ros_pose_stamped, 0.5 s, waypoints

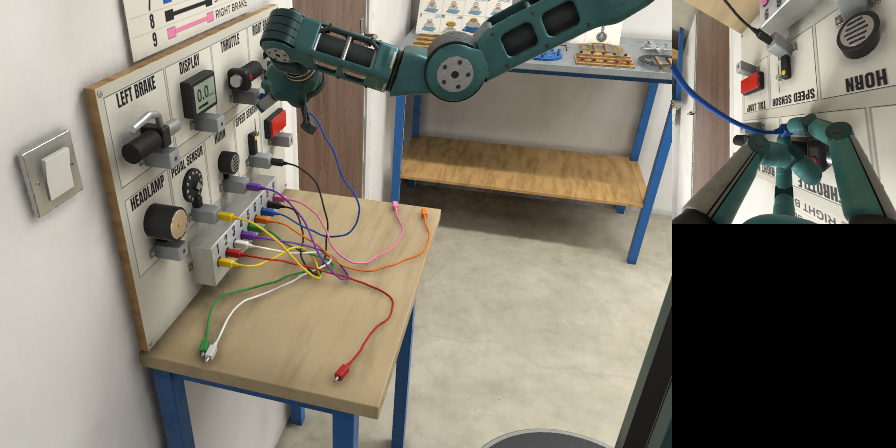R 716 -75 1148, 65 -55 -53, 76 45 47, 21, tips 0 28 104, 12 7 149, -12 7 149. Base. Camera 273 970 1511, 25 -83 -50, -96 -29 0
pose: {position: {x: 0.7159, y: -0.0751, z: 1.1482}, orientation: {x: 0.525, y: 0.699, z: -0.029, w: 0.484}}
gripper: {position: 0.0205}
thumb: {thumb_x: 0.0000, thumb_y: 0.0284, thumb_z: 0.1035}
index: {index_x: 0.0117, index_y: 0.0067, index_z: 0.1486}
middle: {middle_x: -0.0120, middle_y: 0.0069, middle_z: 0.1491}
base: {forward: 0.0000, left: 0.0000, turn_left: 0.000}

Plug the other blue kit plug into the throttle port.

pose: {position: {x: 0.7378, y: -0.0771, z: 1.1466}, orientation: {x: 0.523, y: 0.702, z: -0.029, w: 0.483}}
gripper: {position: 0.0059}
index: {index_x: -0.0004, index_y: -0.0007, index_z: 0.1414}
middle: {middle_x: 0.0004, middle_y: -0.0007, middle_z: 0.1417}
base: {forward: -0.0001, left: 0.0000, turn_left: 0.000}
